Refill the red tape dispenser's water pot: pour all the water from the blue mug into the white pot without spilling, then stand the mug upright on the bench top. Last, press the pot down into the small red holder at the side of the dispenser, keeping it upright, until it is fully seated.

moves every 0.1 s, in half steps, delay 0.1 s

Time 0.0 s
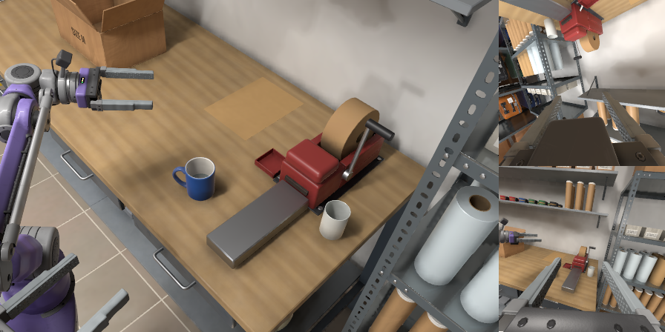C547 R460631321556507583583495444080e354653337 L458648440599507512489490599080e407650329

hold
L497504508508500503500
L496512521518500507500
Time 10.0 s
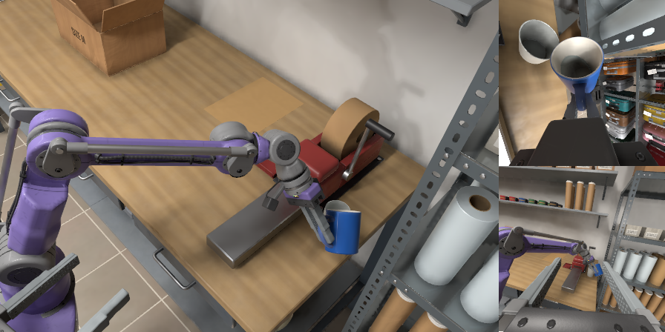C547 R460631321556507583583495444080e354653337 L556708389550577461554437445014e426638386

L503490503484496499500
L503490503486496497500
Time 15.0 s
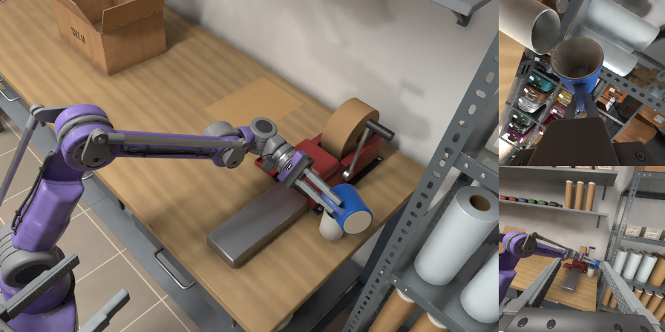C547 R461631321556507583583495444080e354653337 L560693400568519430551419528014e434644397

L483498466538500507500
L477500463535502507500
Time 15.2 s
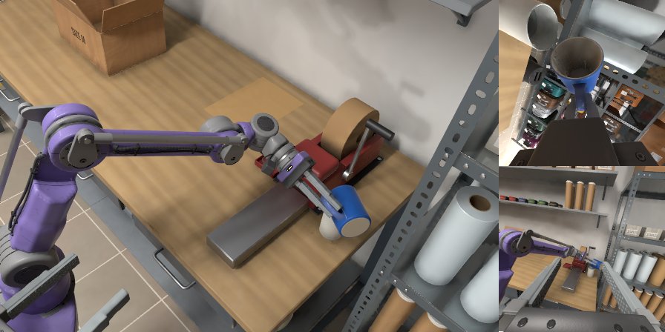C547 R460631321556507583583495444080e354653337 L559693396567531433554417515014e431641394

L473504465535502507500
L470508465537502506500
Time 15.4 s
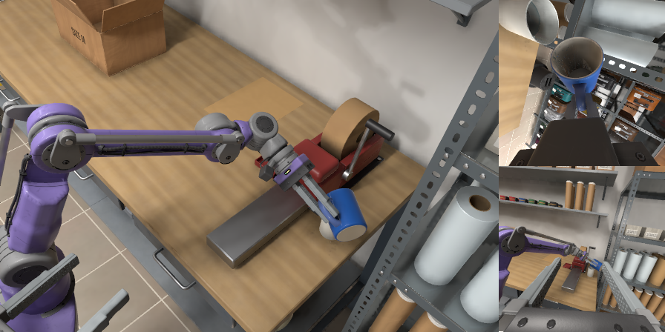C547 R460631321556507583583495444080e354653337 L556693392566542437557418504014e426638390

L468512465537502506500
L463514466537502506500
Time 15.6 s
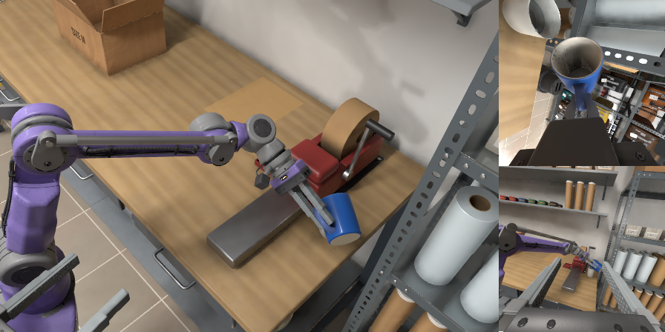C547 R461631321556507583583495444080e354653337 L553695388564552444559419492014e421636387

L460518466537502506500
L459522467535502507500
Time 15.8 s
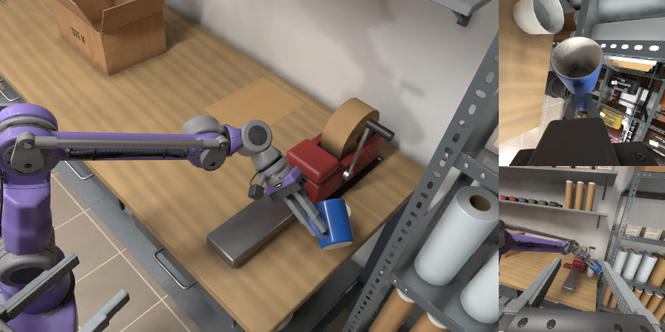C547 R460631321556507583583495444080e354653337 L549696385562561451561423481014e415634384

L460524469537502509500
L460526472538502507500
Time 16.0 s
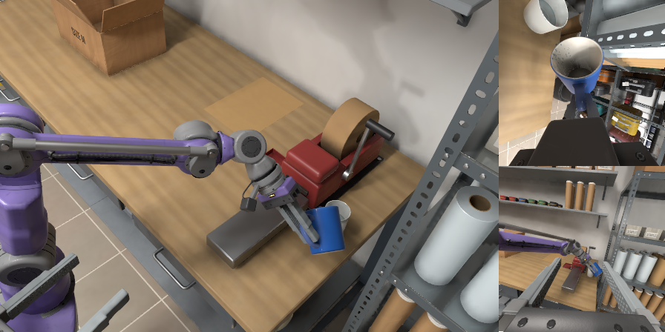C547 R460631321556507583583495444080e354653337 L544699381560569460563428470014e410633381

L459528473537502506500
L459530476537502506500
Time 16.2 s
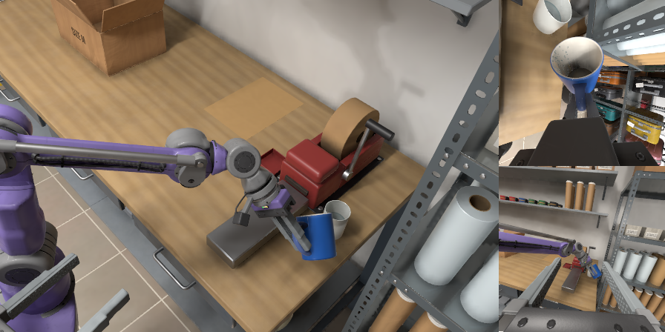C547 R460631321556507583583495444080e354653337 L541702379558575468564433462014e405632380

L462528479538502507500
L463528483538502507500
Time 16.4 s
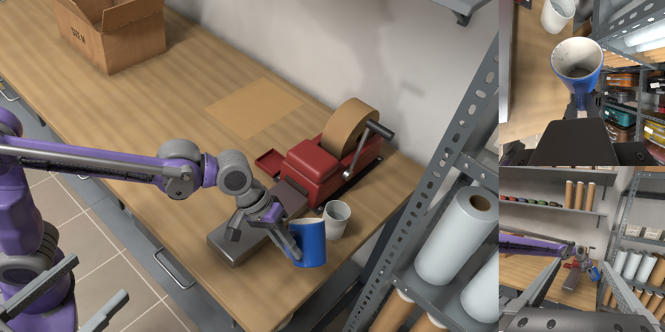C547 R460631321556507583583495444080e354653337 L535706376556581481566443451014e401631380

L466530489537504506500
L469532491537504506500
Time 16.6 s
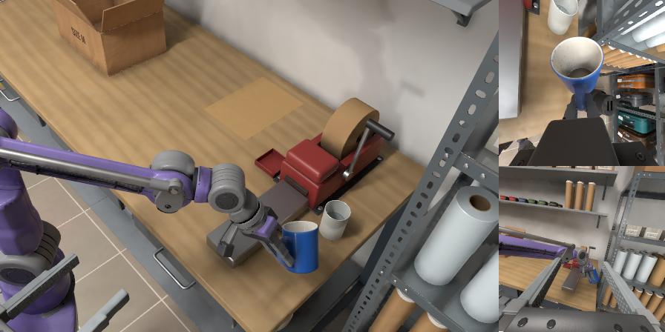C547 R460631321556507583583495444080e354653337 L532709374553584492567452443014e398631380

L470532496537502506500
L473534499538502507500
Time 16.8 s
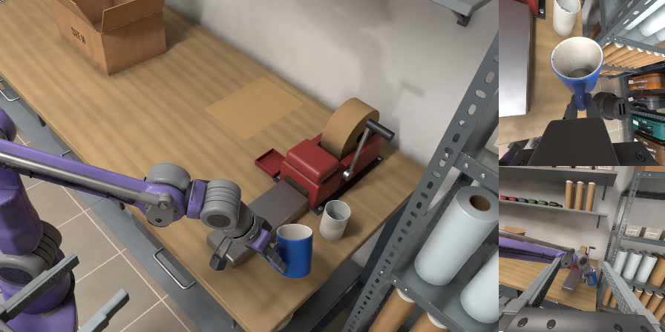C547 R460631321556507583583495444080e354653337 L528713373551586503567462436014e397631380

L477534503538502507500
L482536507538502504500
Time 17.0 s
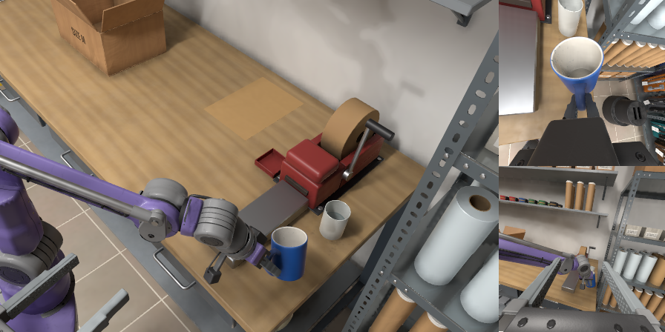C547 R460631321556507582583495444080e354653337 L526717373549586515568474431014e397631381

L483538508538502504500
L486542511534502506500
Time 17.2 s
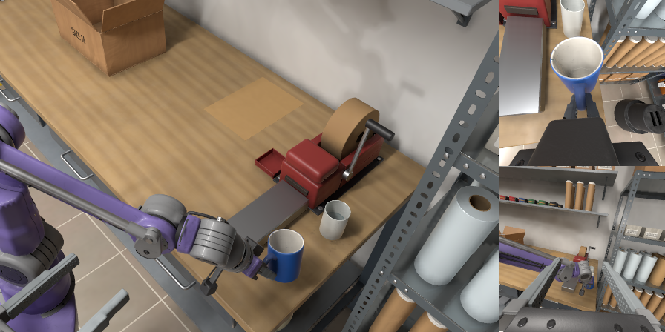C547 R460631321556507582583495444080e354653337 L524721374548583527568485428014e400631381

L489542511530502504500
L493538507518500501500
